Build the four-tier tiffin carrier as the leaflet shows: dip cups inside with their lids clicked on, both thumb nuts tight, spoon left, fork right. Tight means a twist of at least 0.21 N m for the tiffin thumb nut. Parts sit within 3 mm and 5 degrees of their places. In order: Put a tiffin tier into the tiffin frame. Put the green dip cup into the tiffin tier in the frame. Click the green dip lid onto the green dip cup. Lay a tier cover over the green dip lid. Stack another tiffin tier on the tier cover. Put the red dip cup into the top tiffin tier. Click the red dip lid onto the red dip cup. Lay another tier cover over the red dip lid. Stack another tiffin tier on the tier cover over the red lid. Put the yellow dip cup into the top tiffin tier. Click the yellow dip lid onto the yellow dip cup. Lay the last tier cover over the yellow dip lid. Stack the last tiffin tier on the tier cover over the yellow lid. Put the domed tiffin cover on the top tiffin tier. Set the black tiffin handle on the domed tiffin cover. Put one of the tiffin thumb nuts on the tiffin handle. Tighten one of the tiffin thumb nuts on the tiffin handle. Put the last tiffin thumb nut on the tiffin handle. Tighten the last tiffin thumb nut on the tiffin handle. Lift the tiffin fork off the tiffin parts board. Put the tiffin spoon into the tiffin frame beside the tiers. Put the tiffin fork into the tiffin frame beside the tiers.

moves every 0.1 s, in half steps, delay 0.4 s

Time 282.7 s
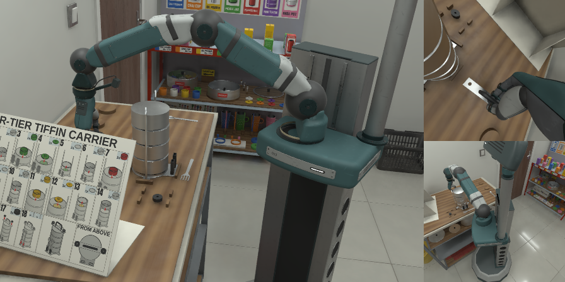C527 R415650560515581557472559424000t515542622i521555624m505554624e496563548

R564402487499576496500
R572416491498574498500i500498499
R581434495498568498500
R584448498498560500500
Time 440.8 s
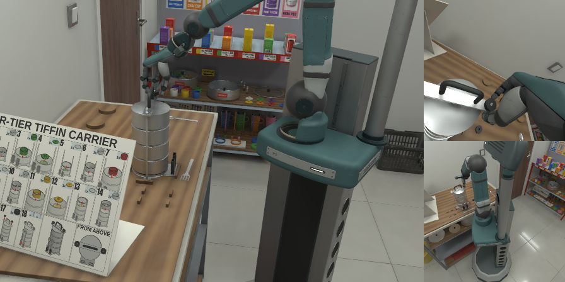C527 R459618568494599488410500543019t515523624i515571626m507543574e564524545

hold
R500500500501496494500t500498500i500501499
R498500500500494490500
R498502502501494488500
R496502501500494490500i500501500
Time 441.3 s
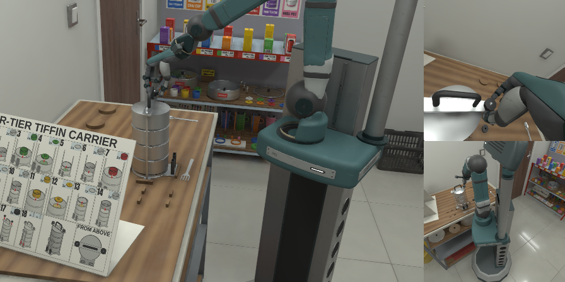C527 R459618568489598481415500553019t515523624i515571626m507543574e565524545

R498502500501494488500
R498500500501494488500
R498502502500494490500
R498502502500494490500
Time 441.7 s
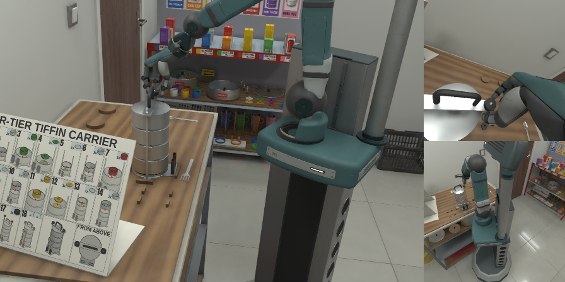C527 R459619568496598482414506550021t515521624i515572625m507543574e563524545

R498502500501494488500
R496502499501494488500
R496502499498496489500
R498502502498496489500
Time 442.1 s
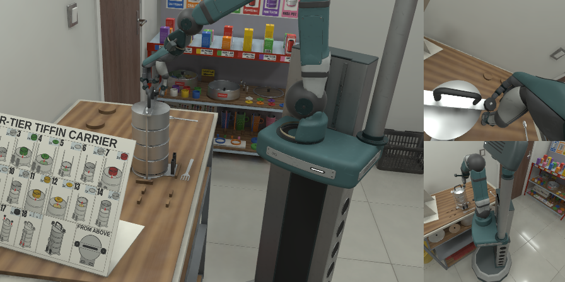C527 R459619568504598482412512547021t515521624i515572625m507543574e560524546

R498502502500494490500
R498502500501492488500
R498502500501494488500
R498502500500494490500
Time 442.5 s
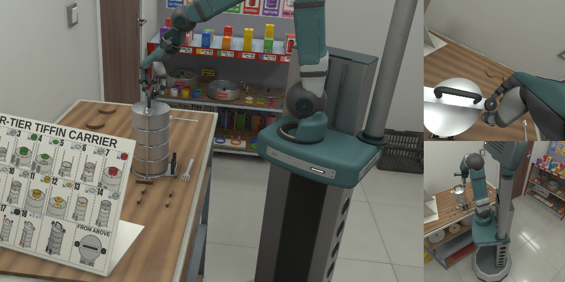C527 R459619568513598482412520543021t515521624i515572625m507543574e556525547

R498502500499496494500
R500500500
hold
Rt500505500i500496500
